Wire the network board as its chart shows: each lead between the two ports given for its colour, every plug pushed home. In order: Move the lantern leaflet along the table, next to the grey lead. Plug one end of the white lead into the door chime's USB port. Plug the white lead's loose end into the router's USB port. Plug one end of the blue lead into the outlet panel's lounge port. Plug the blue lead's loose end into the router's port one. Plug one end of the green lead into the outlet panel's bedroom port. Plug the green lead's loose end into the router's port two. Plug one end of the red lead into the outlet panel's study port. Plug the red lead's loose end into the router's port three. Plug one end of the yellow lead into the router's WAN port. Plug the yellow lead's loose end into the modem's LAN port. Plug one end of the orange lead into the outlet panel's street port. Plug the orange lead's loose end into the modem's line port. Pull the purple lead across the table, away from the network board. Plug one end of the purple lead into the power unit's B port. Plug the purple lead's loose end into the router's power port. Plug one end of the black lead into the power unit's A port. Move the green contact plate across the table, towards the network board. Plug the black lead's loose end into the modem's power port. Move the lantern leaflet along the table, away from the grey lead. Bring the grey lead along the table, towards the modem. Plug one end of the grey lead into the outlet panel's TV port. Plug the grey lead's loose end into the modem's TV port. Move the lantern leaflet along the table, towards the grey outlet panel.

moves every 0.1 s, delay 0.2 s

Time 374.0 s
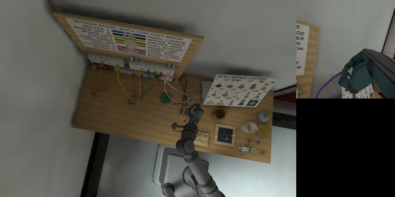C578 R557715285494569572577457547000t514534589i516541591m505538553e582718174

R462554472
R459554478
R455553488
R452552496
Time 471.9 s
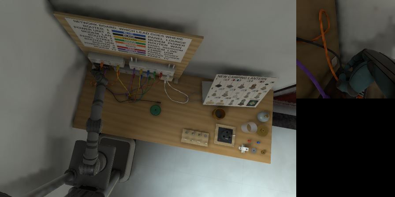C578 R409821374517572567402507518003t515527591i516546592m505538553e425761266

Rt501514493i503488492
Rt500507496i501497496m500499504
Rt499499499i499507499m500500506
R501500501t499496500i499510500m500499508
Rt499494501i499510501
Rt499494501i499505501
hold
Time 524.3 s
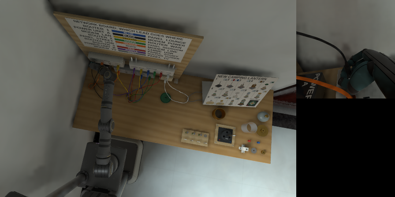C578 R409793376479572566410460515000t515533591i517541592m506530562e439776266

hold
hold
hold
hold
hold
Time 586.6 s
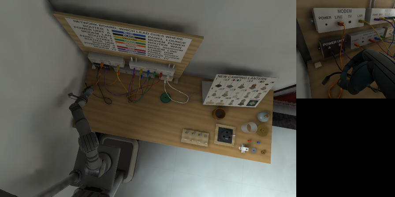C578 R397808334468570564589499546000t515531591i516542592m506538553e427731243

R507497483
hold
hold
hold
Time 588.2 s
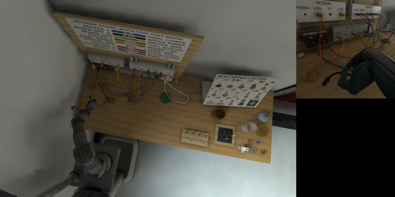C578 R403815311474575561592500539000t515531590i516542592m506538553e425723230

R509543471488507496500
R509542472490505496500
R509538473492502497500
R508530478
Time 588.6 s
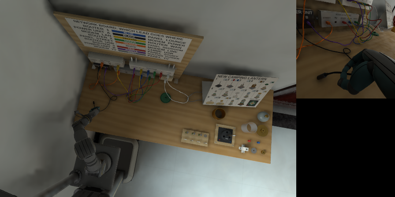C578 R406829300483583552595500531000t515531590i516542592m506538553e425726236

R506522483e503511515
R504512491499500500500
hold
R501501499
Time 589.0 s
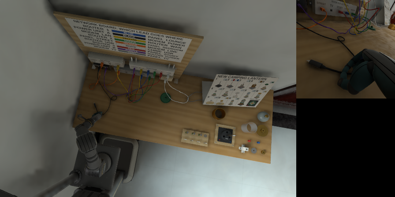C578 R408838293485586548595500530000t515531590i516542592m506538553e425731243

hold
hold
hold
hold
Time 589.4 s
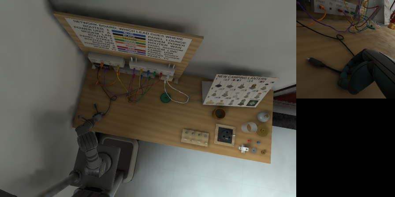C578 R409840292485587548595500530000t515531590i516542592m506538553e426732244

Rt502512493i503489491m500500501
Rt500498501i500504500m500500502
Rt498481504i497524504m500500505
Rt499477505i497529504m500499505
Rt498478503i497526502m500500505
Rt498481500i498520500m500500505
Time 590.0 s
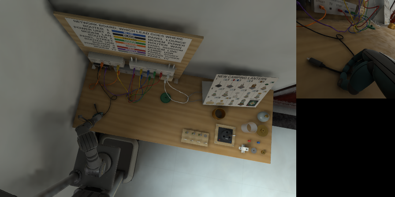C578 R409840292485587548595500530003t514528592i515549593m506538555e426732244

Rt497484499i498515499m500500504
Ri499511500
Rt497492499
Rt497496500i499503501
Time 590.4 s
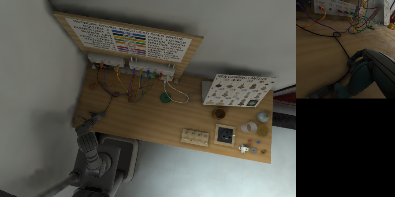C578 R409839292485586548595500530039t514505594i513575594m506537561e426732243

hold
Rt498500501i499500501
Rt498502501i499499501
Rt498503501i499498501
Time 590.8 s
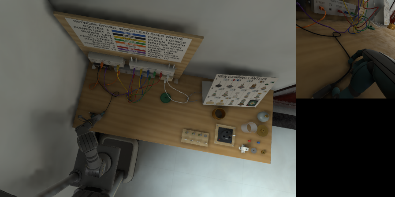C578 R409839292485587548595500530046t513499593i513579595m506537562e426732243

R500495501t499504501i499497501
R501480501t499505501i499496502
R500466501t499505500i499495501
R501457500t500503500i501497500
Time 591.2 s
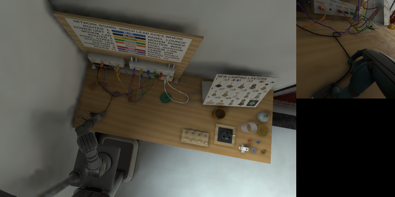C578 R409839292485587548595500530044t513501594i513578595m506537562e426731243

R500464500
R500478500
hold
hold
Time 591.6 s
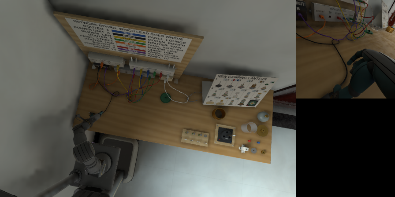C578 R409827292485587548595500530037t513505595i513573596m506537562e424723230

R501499501
hold
R502497501500500499500t500502498i500497497
R508486505499496495500t501508496i501492496
R515475511499492491500t501512496i501489496
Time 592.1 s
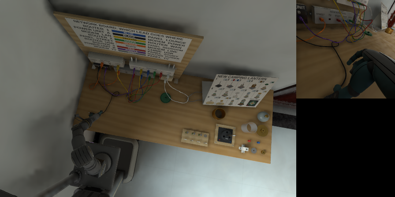C578 R409825292485587548595500530037t513505595i513573596m506537562e424722227

R521473516500489486500t501510498i500493499
R525478519502487482500t500505498i500496498m500500499
R525486520503487480500t500499500i500498500m499500500
R524489520504486480500t500501500i500497500
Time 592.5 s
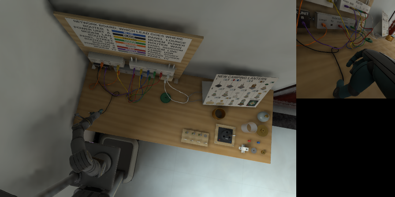C578 R412819295489588546593493536022t514516591i514563592m506537562e423720221

R521492519504486481500
R519492519504485481500t500501499i500498499
R516493518504484481500t500507498i501492497m501500498
R514494518504484481500t500501500i500498500m501500500
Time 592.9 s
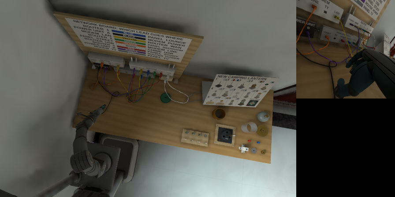C578 R421814301502588548582471550019t514517591i514560592m505537562e424720222

R511495516504483482500t501505499i501496499m500500499
R509496515504483483500t500498501i499504501m500500501
R506497514503482484500
R504498513503481485500i499504501
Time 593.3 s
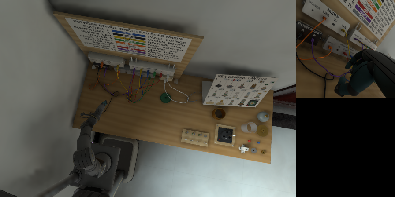C578 R426812307511584553563453562013t514521590i515556591m505537561e426721225

R501500511503481485500
R499502509503480486500
R496504506502480487500
R494505505502479488500
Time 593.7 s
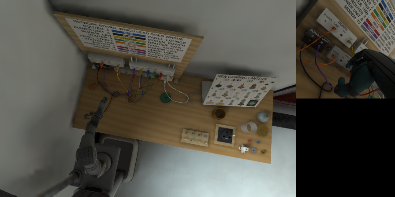C578 R427811312515580558539441571016t514519590i514560591m505537562e429723228

R491507502501478489500
R490508500501477490500
R488510496501477491500
R486511493500477492500e514506505
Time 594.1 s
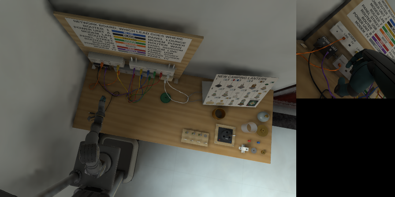C578 R425813314512577563512436576017t514519590i514560591m505537562e432724230

R485513489500476493500
R484513487499476494500
R483513484500476495500
R482512483500476496500
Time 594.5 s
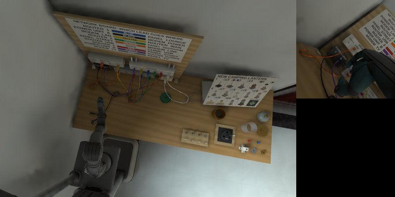C578 R420816312503576565486436575017t514519590i514560591m505537562e436726232

R480510483501475496500
R480507485501475497500
R479503487503475496500
R479500489504476496500
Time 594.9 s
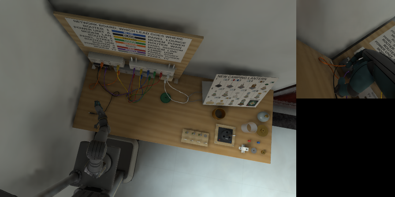C578 R414821306489576564462437568017t514519590i514560591m505537562e440728234

R479498491506476496500
R480496493507477496500
R481495495508477495500
R481495496509478495500
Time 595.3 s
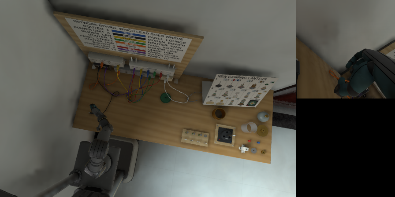C578 R406821302475574563442437552017t514519590i514560591m505537562e442729235

R482494497510478495500
R483493498510478495500
R485492498511479494500
R485493498511479494500
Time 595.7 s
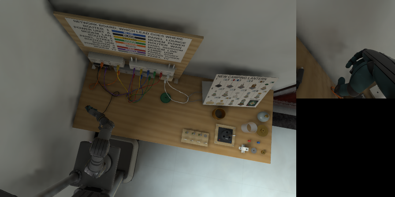C578 R399819301463570562428437528017t514519590i514560591m505537562e442730237

R486494497511479494500
R487495496511479494500
R489495496511479494500
R490496495511479493500
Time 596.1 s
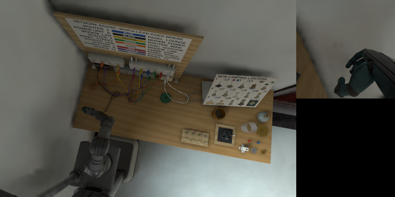C578 R394817300453565560420440502017t514519590i514560591m505537562e442731238

R492497494511479493500
R494498493511479493500
R495498493511479494500
R497499493510479493500
